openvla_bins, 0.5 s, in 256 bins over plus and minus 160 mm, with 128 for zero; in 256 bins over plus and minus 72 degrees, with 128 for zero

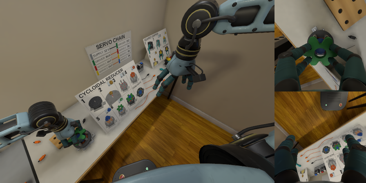R 140 -18 382, 0 65 76, -96 20 -17, 112, tips 19 -66 131, 19 66 131, -19 66 131, -19 -66 131. L -304 220 479, 0 65 76, -33 -72 62, 40, tips 18 28 130, 19 -28 131, -19 -29 131, -19 28 131. Base. Camera 628, 0 -65 -76

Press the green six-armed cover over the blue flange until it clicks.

128 128 128 128 128 128 255 128 128 128 128 128 128 128 128 128 128 128 128 127 135 137 128 127 127 57 128 128 128 128 128 128 128 128 128 128 128 128 128 128 128
